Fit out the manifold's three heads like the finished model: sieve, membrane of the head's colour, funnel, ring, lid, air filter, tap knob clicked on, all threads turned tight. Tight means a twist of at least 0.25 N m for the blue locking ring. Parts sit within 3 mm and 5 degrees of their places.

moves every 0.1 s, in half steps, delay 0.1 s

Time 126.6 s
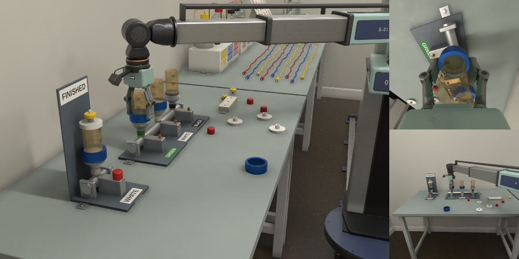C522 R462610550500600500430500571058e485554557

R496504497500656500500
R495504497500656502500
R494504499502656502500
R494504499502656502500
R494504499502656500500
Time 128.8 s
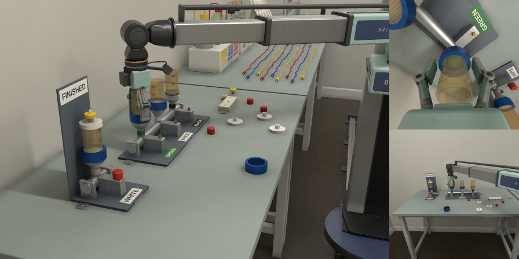C522 R461610549500600500550500413070e484554557

R500500500500400500500
R502500500500362500500
R502500500500350500500
R502500500500346500500
R500500500500346500500
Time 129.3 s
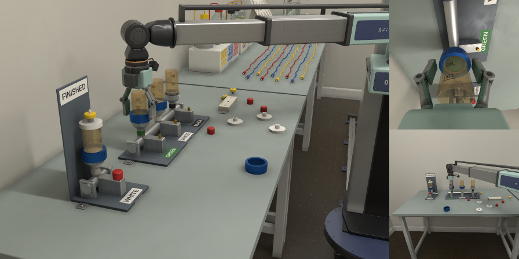C522 R461610549500600500599500484070e485554557

R500500500500346500500
R500500500500346500500
R500500500500346500500
R500500500500346500500
R500500500500346500500
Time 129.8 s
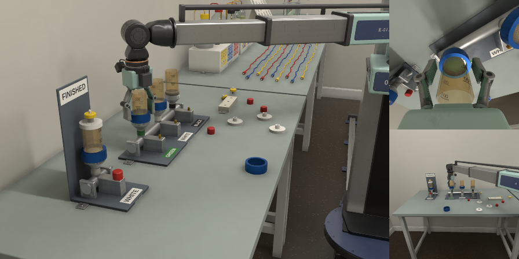C522 R461610549500600500557500582070e485554557

R500500500500346500500
R500500500500346500500
R500500502500348500500
R500500502500348500500
R500500500500346500500
